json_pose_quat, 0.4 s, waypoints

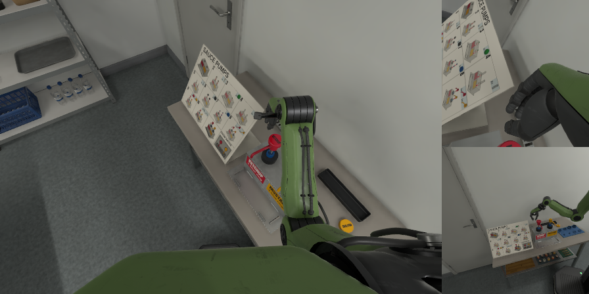R 534 -184 304, 1 4 -100, 99 -16 1, 11, tips 15 34 124, 24 59 126, 6 60 125, -10 40 66. Base. Camera 118 -3 878, 50 -2 -87, -4 -100 0
{"arm": {"position": [0.534, -0.184, 0.304], "rotation": [0.010, -0.761, -0.648, -0.016], "gripper": 0.011, "thumb": [0.015, 0.034, 0.124], "index": [0.024, 0.059, 0.126], "middle": [0.006, 0.060, 0.125], "ring": [-0.010, 0.040, 0.066]}, "base": [0.000, 0.000, 0.000]}

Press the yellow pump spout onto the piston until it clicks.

{"arm": {"position": [0.516, -0.195, 0.304], "rotation": [0.009, -0.772, -0.635, -0.017]}}
